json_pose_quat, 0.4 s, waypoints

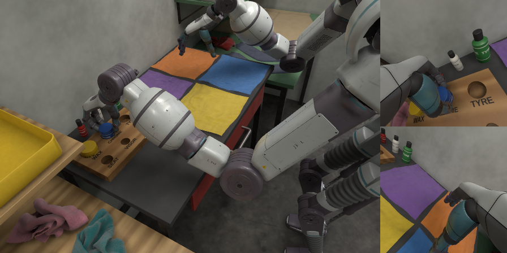R 644 -241 970, 0 0 -100, 100 0 0, 119, tips 21 -14 152, 30 130 154, 6 130 155. L 848 220 910, 0 0 -100, -100 0 0, 40, tips 22 -25 153, 30 -83 155, 6 -88 154. Base. Camera 306 802 1560, 26 -68 -68, -95 -30 -7
{"right": {"position": [0.644, -0.241, 0.970], "rotation": [0.000, -0.707, -0.707, 0.000], "gripper": 0.119, "thumb": [0.021, -0.014, 0.152], "index": [0.030, 0.130, 0.154], "middle": [0.006, 0.130, 0.155]}, "left": {"position": [0.848, 0.220, 0.910], "rotation": [0.002, -0.706, 0.708, -0.001], "gripper": 0.040, "thumb": [0.022, -0.025, 0.153], "index": [0.030, -0.083, 0.155], "middle": [0.006, -0.088, 0.154]}, "base": [0.000, 0.000, 0.000]}

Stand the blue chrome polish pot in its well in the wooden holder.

{"left": {"gripper": 0.043, "thumb": [0.022, -0.023, 0.153], "index": [0.030, -0.084, 0.154], "middle": [0.006, -0.090, 0.155]}}
